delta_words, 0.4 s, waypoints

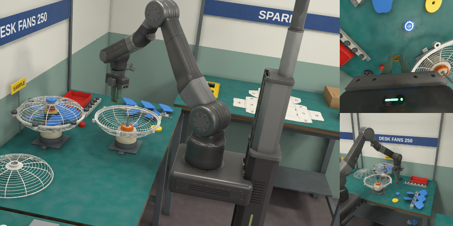R -171 724 1812, -1 100 1, 77 1 -63, 20. Base. Camera 865, 4 39 92, 99 -12 0

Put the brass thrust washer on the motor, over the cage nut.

R right 46 up 47 near 110 tipaway 0 close 20 B500500500
